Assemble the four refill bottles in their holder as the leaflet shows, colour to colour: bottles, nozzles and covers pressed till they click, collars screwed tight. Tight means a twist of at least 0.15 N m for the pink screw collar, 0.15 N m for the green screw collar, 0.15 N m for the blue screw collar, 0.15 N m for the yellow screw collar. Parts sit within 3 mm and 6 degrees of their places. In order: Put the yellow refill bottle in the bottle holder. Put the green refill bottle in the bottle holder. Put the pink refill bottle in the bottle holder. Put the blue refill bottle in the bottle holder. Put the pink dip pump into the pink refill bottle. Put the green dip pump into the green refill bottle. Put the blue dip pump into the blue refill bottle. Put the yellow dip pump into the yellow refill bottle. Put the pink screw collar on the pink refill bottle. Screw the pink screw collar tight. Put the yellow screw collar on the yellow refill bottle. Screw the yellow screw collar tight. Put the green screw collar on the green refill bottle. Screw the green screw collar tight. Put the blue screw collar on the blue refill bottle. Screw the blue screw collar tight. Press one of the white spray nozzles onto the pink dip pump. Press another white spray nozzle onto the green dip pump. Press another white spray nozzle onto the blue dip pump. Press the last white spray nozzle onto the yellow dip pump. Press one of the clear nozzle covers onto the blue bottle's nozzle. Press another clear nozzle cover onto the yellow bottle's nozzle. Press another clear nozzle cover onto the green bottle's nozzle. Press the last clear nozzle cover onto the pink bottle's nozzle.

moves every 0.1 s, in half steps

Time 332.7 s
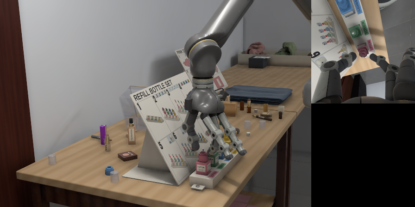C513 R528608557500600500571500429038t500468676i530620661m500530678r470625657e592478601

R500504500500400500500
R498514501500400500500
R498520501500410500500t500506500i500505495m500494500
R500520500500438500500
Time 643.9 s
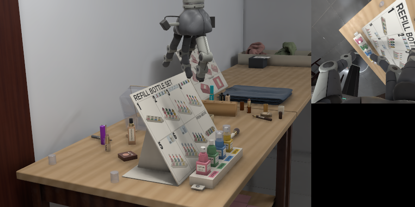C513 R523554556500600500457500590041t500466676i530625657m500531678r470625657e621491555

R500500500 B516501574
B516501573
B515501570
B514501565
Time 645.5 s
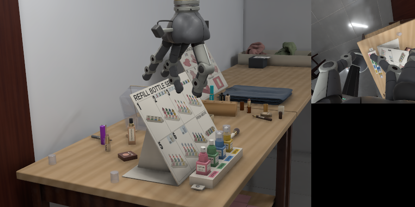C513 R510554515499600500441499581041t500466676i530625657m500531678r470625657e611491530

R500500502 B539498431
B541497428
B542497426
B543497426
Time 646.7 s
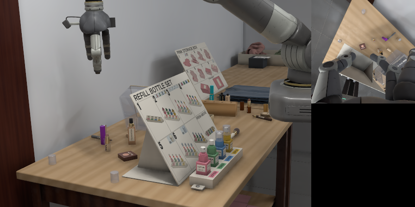C513 R447554612500600500492500600041t500466676i530625657m500531678r470625657e539491573

R502498495
hold
hold
hold
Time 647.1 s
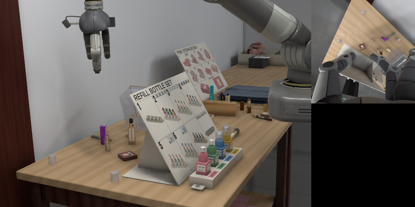C513 R447553611500600500492500600041t500466676i530625657m500531678r470625657e539491574

hold
hold
hold
hold
R499496498501484502500 B500500500
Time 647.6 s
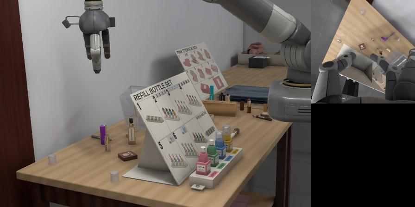C513 R447553612500600500492500600041t500466676i530625657m500531678r470625657e539491574

R500492496499464503500
R501494488499446503500
R497500481500434504500
R495506473498430505500
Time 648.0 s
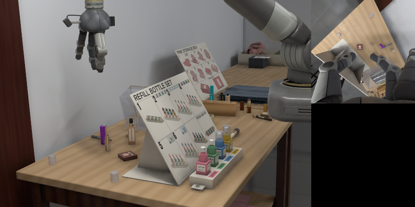C513 R447553609497600500455499589041t500466676i530625657m500531678r470625657e541487575

R496508471498428505500
R497512470496428505500e511486503
R498516467496428505500e507490505
R497522465496428505500
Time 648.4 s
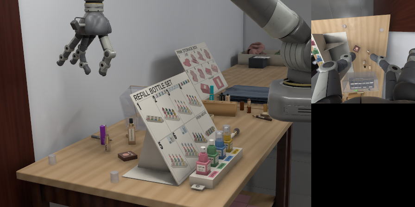C513 R446556602495600495414498551041t500466676i530625657m500531678r470625657e544483577

R499522464495428503500
R499522464496428502500
R500526462496428502500
R500530462494428501500
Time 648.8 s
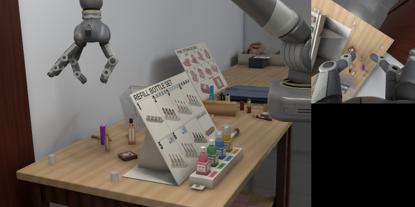C513 R446561593498599490400498496041t500466676i530625657m500531678r470625657e543483580

R503532462493428499500
R505534463495428498500e484518504
R506536460495430498500e483520498
R507540458495430498500
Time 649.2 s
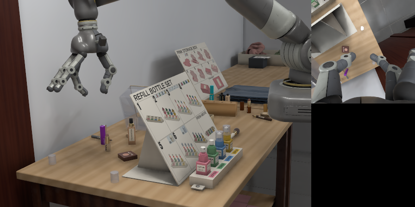C513 R447569584506599486418497443041t500466676i530625657m500531678r470625657e540486582

R508544460495428498500
R511546460496428497500
R512550459498428496500
R514554458497428495500
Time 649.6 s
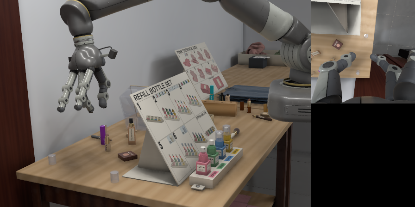C513 R449579575515598489461496408041t500466676i530625657m500531678r470625657e536492581

R515560460497428495500
R516566462498428496500
R521574462500428496500e489534470
R521584464500430496500e488536465
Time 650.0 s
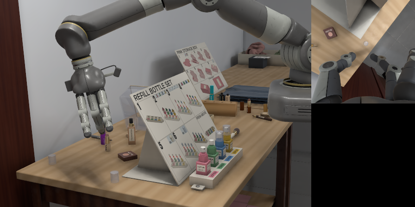C513 R454594567523597499516495401041t500466676i530625657m500531678r470625657e532499577

R518592470500432496500
R516590480501444497500
R512582489502458499500
R511564494502476499500
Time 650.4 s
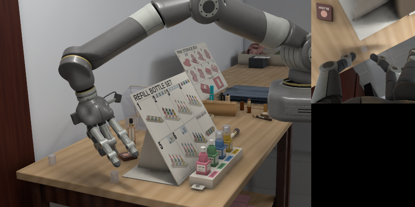C513 R457614562524597510557495418041t500466676i530625657m500531678r470625657e529507572

R509546500500490500500
R504522500
hold
R500500500500500500500
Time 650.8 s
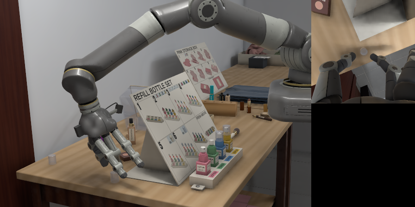C513 R458620562523597512561495421041t500466676i530625657m500531678r470625657e529509571

hold
hold
R504502500
R506508499
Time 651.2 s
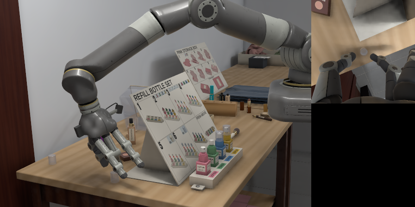C513 R458621562524596512561495421041t500466676i530625657m500531678r470625657e529509571

R507516501
R506522503
R505524504
R506524503
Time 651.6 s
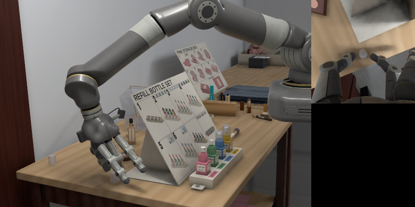C513 R460625562524596512561495421041t500466676i530625657m500531678r470625657e528510571

R505520502
R504512503
R501506502
hold
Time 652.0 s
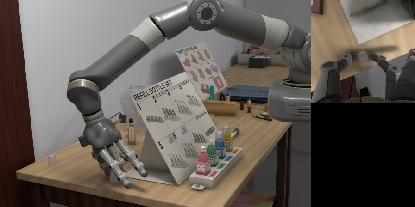C513 R461628563524596512561495421041t500466676i530625657m500531678r470625657e528511571

hold
Rt500504500m500495500
Rt500505500m500494500
hold
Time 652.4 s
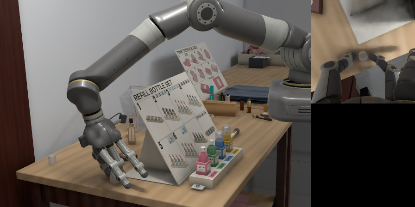C513 R461628563524596512561495421034t500470676i530625657m500527678r470625657e528511571

Rt500505500m500494500
Rt500505500m500494500
Rm500494500
Rt500504500m500494500
Rt500503499m500494498r500499501
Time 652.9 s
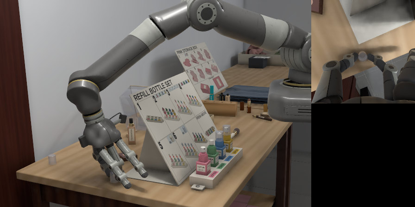C513 R461628563524596512561495421024t500474676i530625657m500521679r470625657e528511571

Rt500511496i500494505m500483492r500494505
Rt500518493i500493506m500472487r500493506
Rt500520492i500493506m500470486r500493506
Rt500521492i500492506m500470486r500492506
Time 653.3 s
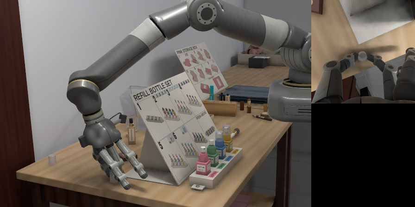C513 R461628563524596512561495421020t500475675i530619662m500519677r470619662e528511571

Ri500492506r500492506
Ri500492506r500492506
Rt500520492i500492505r500492505
R500498500i500492505r500492505
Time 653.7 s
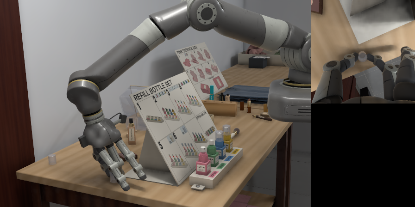C513 R461628563524596512561495421020t500476675i530609669m500519677r470609669e528511571

R500494500
R500486500i500493504r500493504
R497476499
R494468497
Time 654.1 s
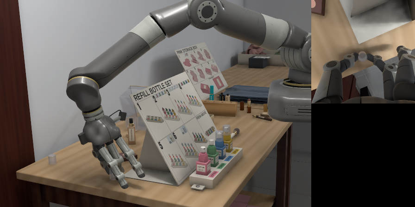C513 R460625562523597512561495421020t500476675i530601674m500519677r470601674e528510571

R491464496
R491466496i500498501r500498501
R496480497
hold
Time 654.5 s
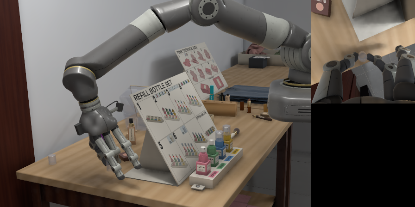C513 R459619562523597512561495421020t500476675i530599675m500519677r470599675e529508571

hold
hold
R501476502e507490492
R502448504e514474497
R505422504e519460506
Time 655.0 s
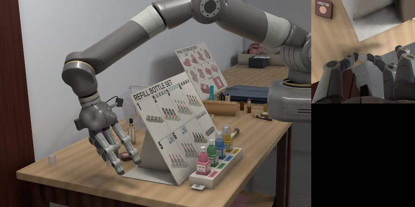C513 R459613562523597512561495421020t500476675i530598675m500519677r470598675e531505571

R507408505e523454506
R517404493
R529410478
R542420464
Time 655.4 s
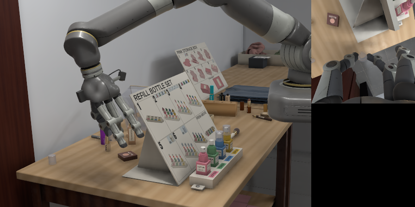C513 R463593560523597511561495421020t500476675i530598675m500519677r470598675e538493571

R554430457501502497500
R564440455
R574450456
R582460459
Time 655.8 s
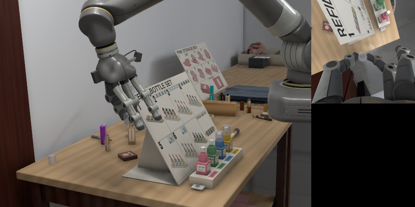C513 R474580552523597511560495420019t500476675i530598675m500519677r470598675e550480570

R588466465
R592474478e569446502
R596482492
R597492507502502499500
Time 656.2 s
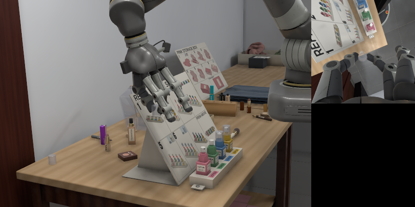C513 R497573545523597511560495420019t500476675i530598675m500519677r470598675e566468571

R595500524
R590510538
R584518548499500498500
R576528557
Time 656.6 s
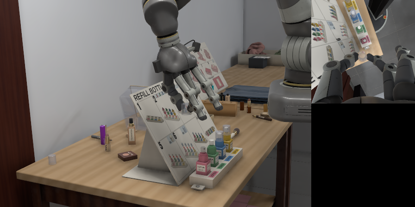C513 R517575553523597512560495420019t500476675i530598675m500519677r470598675e580459579

R567536562
R559546564
R551554561
R538560550
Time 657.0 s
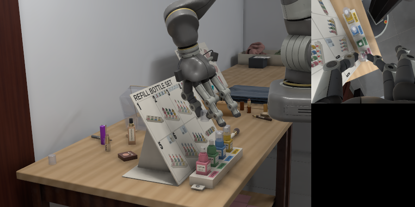C513 R531586567523597511560495420019t500476675i530598675m500519677r470598675e586455585

R527564538
R517556523e477510483
R508544511500502500500
R504524503
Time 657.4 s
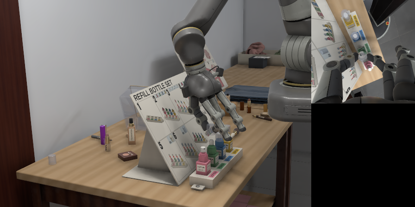C513 R535598573524596511559495419019t500476675i530598675m500519677r470598675e581457583

hold
hold
R499500498t500524490m500466483
R500502496t500530486m500456475
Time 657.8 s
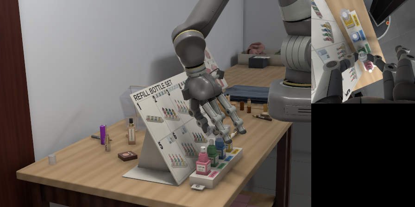C513 R535599573524596511559495419019t500476675i530598675m500519677r470598675e581457582

R501504493t500531484i500499500m500455473r500499500
R500508496t500531485m500454473
R499510498t500531485i500499500r500499500
R500512500i500497501r500497501
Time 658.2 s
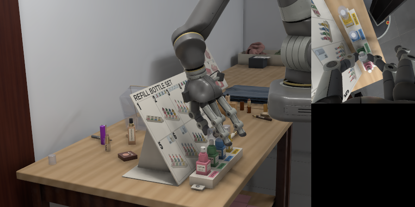C513 R535601571524596511559495419018t500477675i530597675m500519677r470597675e580458581

R501512502
R501510502
R500510500
R500510500
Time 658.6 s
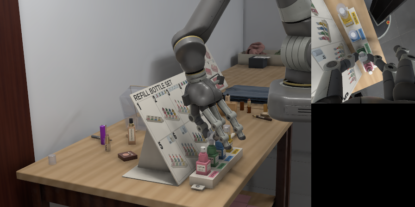C513 R535603572524596511559495419018t500477675i530595676m500519677r470595676e578459580

R500510500
R500510500
R500512500
R500512500
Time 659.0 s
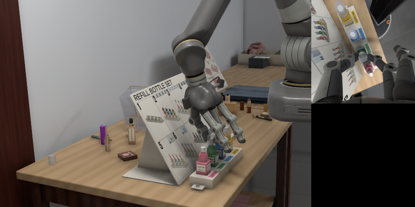C513 R535606572524596511559495419018t500477675i530595676m500519677r470595676e576460579

R500510500
R500510500
R500510500
R500514500
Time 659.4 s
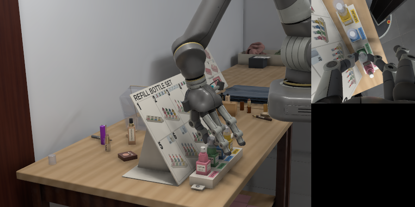C513 R535607572524596511559495419018t500478674i530595676m500519677r470595676e575460579

R500518500
R500520500m500453472
R499524498
R499526498
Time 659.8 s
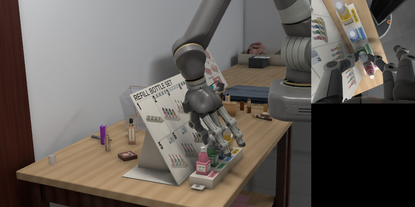C513 R535608572524597511559495419018t500478674i530595676m500519677r470595676e574461578

hold
hold
R502508499t500525489m500459478
R502500499t500511496m500481493
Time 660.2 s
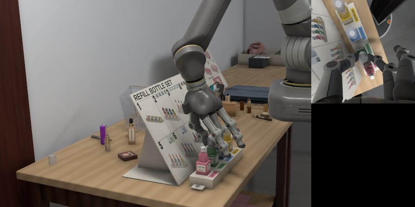C513 R535609572524597511559495419018t500478674i530595676m500519677r470595676e574461578

R502500499t500499500m500500501
Rt500499500m500501500
Rt500498500m500503500
Rt500497499m500503499
Rt500491501i500512494m500510500r500512494
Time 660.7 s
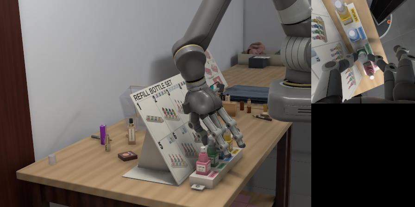C513 R535609572524596511559495419026t500473674i530595676m500523678r470595676e574461578

R500500500t500489501i500517491m500509500r500517491
Rt500493501i500517490r500517490
R500496500t500498501i500516489m500502500r500516489
R500476500i500514490r500514490
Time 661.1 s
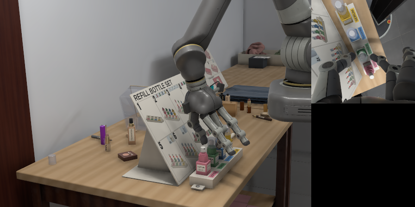C513 R536608572524596511559495419042t500466676i530616664m500531678r470616664e574461578

R500450500i500510492r500510492
R500424500
R498406501i500503498r500503498
R492398502500502500500
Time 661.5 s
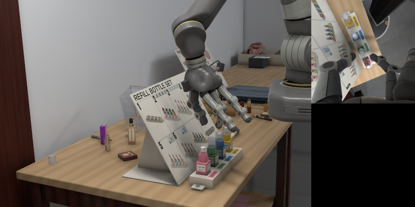C513 R535590572523597511559495419041t500466676i530625657m500531678r470625657e585455585

R484400504500506500500
R464410508498508501500
R444420514497510504500i500502498r500502498
R428432518497514504500i500502498r500502498
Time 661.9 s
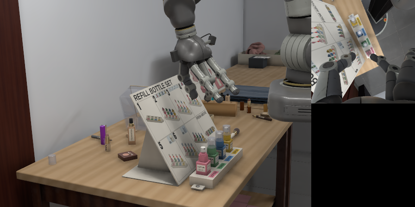C513 R526570574521598507553495416041t500466676i530623658m500531678r470623658e593452592

R417444519497514504500
R409456521497514504500e461512482
R406464523498516505500i500503497
R404472524499516507500r500503497
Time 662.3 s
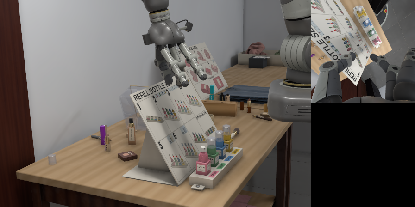C513 R506560578518598503543495410041t500466676i530623659m500531678r470623659e585455589

R403480527498516508500
R400486526498516508500
R402490525498516508500
R402496525497516511500
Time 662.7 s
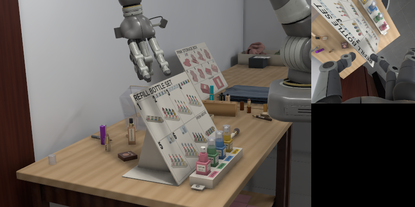C513 R484557584513599499532495405041t500466676i530623659m500531678r470622659e571461587

R401502528497518511500
R401508528498518510500e434542495
R400512526498520510500e434546495
R402516525498520513500e437548502
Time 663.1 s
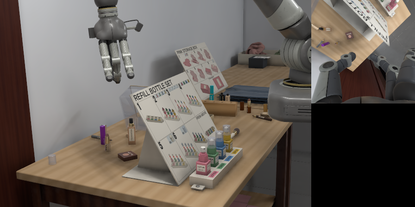C513 R461559589506600496518495402041t500466676i530623659m500531678r470622659e556470586

R404520528498520513500e438550508
R406526527499520512500e439554510
R407534525500520513500e440558511
R408540524500522513500e445562511
